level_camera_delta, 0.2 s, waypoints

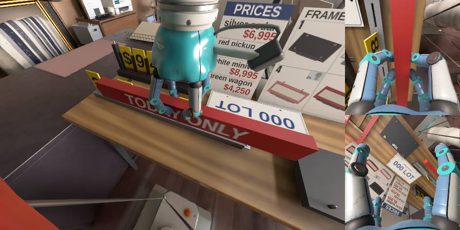R 377 -173 32, 0 100 0, -91 0 41, 126, tips 0 -73 123, 72 0 123, 0 72 123, -72 0 123. L 14 157 153, 0 100 0, 37 0 -93, 31, tips 0 22 122, 22 0 122, 0 -22 122, -22 0 122. Base. Head 24 50. Camera 322, 0 77 64, 100 0 0

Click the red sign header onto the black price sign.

R500500500 L484486546500500500486t500478487i469500480m500532480r531500481 B500500500 E497496
